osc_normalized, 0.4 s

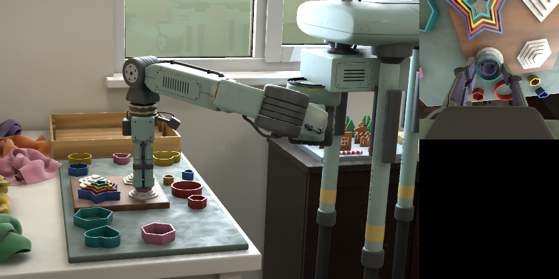R 652 24 80, -1 0 -100, -16 -99 0, 51. Base. Camera 872 1527 547, -24 -94 -24, -97 24 2

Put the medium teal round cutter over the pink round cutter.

[0.001, 0.000, -0.082, 0.000, 0.000, 0.000, 0.24, 0.000, 0.000, 0.000]
